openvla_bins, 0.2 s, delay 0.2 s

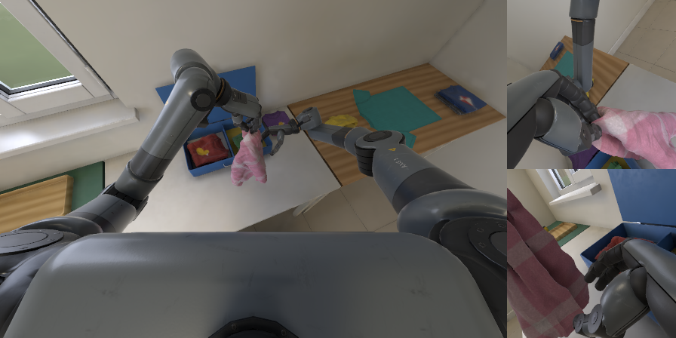R 53 -82 706, -43 90 5, -87 -43 23, 43, tips 17 17 123, 26 77 125, 6 77 125, -15 77 121. L -17 -126 521, 2 33 94, -99 13 -3, 0, tips 18 -44 122, 24 -58 123, 6 -52 126, -13 -50 121. Base. Head 0 63. Camera 779, 0 -45 -89

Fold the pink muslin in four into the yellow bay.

128 128 128 128 128 128 116 128 128 128 128 128 128 128 128 128 128 128 128 128 128 128 128 128 128 0 128 128 128 128 128 128 128 128 128 128 128 128 128 128 128 128 128
